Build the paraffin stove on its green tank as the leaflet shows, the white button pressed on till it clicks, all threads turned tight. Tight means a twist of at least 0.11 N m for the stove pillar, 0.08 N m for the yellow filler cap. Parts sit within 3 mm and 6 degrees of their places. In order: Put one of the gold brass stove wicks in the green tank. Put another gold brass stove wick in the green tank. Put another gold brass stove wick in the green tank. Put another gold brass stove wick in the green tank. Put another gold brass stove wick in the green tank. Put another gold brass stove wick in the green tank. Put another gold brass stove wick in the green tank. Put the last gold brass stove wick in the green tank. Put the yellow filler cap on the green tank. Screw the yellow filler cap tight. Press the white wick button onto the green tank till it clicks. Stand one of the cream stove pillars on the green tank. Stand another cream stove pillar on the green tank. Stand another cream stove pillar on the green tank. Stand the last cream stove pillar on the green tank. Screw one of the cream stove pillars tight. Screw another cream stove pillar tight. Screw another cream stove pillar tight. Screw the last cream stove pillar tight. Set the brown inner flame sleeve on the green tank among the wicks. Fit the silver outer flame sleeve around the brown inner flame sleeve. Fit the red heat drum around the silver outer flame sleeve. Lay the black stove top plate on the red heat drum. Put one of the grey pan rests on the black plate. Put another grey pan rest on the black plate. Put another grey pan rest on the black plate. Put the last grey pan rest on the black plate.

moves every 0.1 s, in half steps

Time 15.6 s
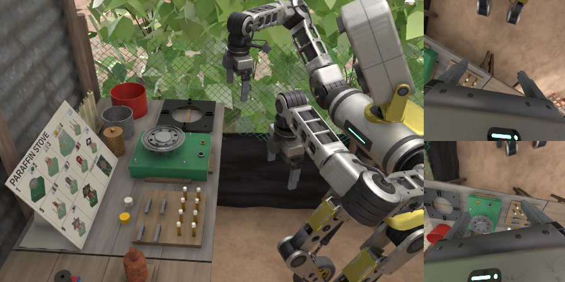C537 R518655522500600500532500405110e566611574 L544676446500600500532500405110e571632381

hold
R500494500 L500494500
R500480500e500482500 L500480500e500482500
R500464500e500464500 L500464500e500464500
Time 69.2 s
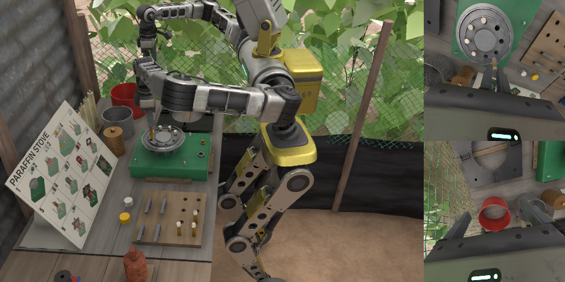C537 R436680617500600500493500400110e496635657 L445692528500600500512500401010e477624464

L481510542
L491514523
L498510508
L499504502
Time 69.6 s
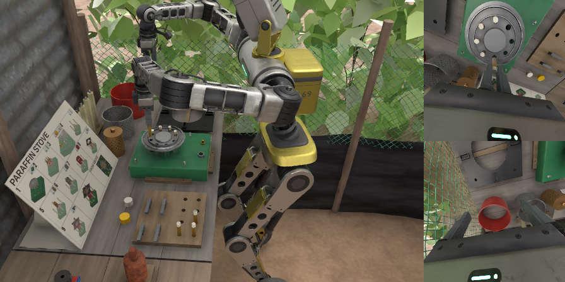C537 R436680616500600500493500400110e496635657 L442695534500600500512500401010e475626471

hold
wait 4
L501512498
L501524498501500498500
L500532500
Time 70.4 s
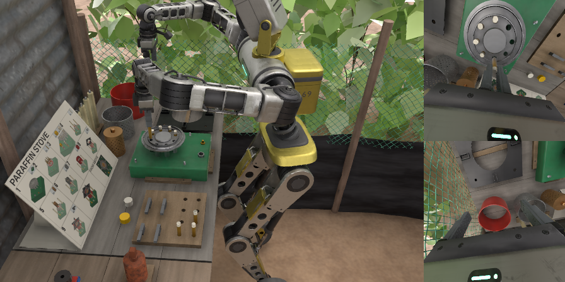C537 R436680617500600500493500400110e496635657 L443696534500600500511500401010e474628471

L500536500
L500544500
L500550500
L500544500
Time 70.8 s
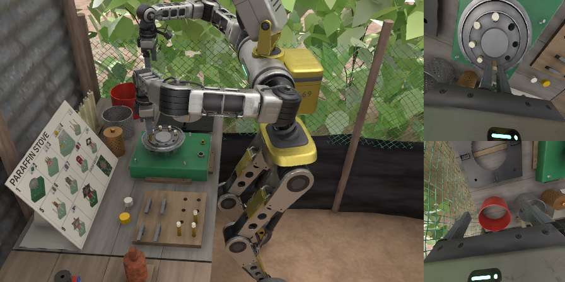C537 R436680616500600500493500400110e496635657 L443706534501600500511500401010e473633471

L500534500
L500518500
hold
hold
hold
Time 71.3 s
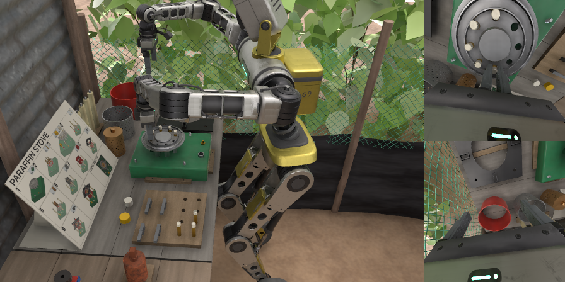C537 R436680616500600500493500400110e496635657 L443711534501600500512500401010e473635472

L500500500500500500513
hold
hold
hold
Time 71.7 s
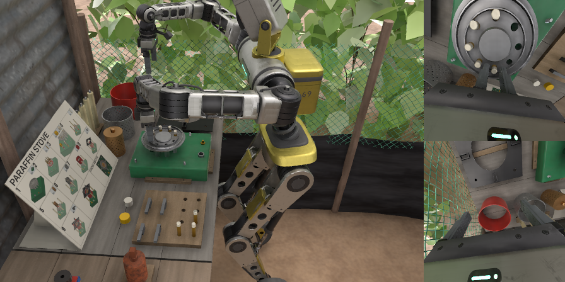C537 R436680617500600500493500400110e496635657 L443711534501600500512500401023e473635472

hold
hold
hold
hold
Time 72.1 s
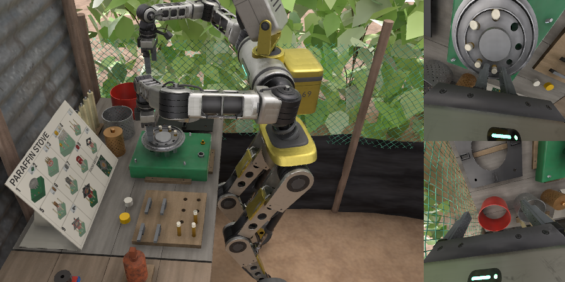C537 R436680616500600500493500400110e496635657 L443711534501600500512500401023e473635472

hold
L498482499
L500466496
L512464481e507470481
